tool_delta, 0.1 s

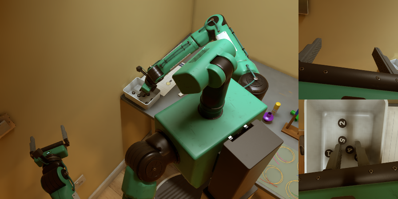R -84 1178 1001, -39 90 19, 44 0 90, 29. L -435 891 551, -37 7 93, 93 -6 37, 110. Base. Camera 1213, -3 78 63, 100 4 0

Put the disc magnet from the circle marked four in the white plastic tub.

R514500464500501500500 L500500500500500500500 B500500500
